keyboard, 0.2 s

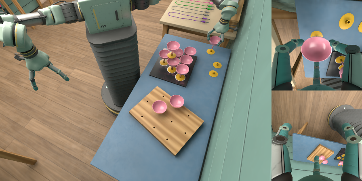R -445 566 458, 0 100 0, 67 0 75, 142, tips 0 -82 147, 71 41 147, -71 41 147. L 532 835 946, -1 100 0, 12 0 -99, 76, tips 0 45 146, 40 -23 146, -40 -24 147. Base. Camera 952, -6 84 54, 100 8 0

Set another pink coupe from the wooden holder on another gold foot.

L> f7 x15
